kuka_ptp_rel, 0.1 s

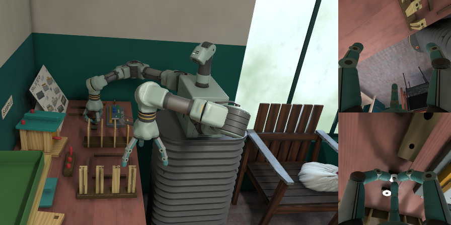R joints 86 52 -95 92 117 -99 -100, 521 -328 16, 0 -1 -100, -99 16 0, 17, tips 0 -18 132, 14 8 133, -14 7 133. L joints -5 118 23 112 -96 115 -98, 340 419 288, 0 0 -100, 0 -100 0, 142, tips 0 82 147, 71 -41 147, -71 -41 147. Torso joints 310. Base. Camera 493 1381 946, -21 -87 -44, -98 18 10

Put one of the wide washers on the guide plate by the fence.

R: PTP_REL {A1 1.06, A2 1.54, A3 0.02, A4 1.34, A5 1.08, A6 -1.09, A7 0.21}
R: GRIP(1.4)
L: PTP_REL {A1 0.05, A2 0.00, A3 0.00, A4 0.05, A5 0.00, A6 0.02, A7 0.03}
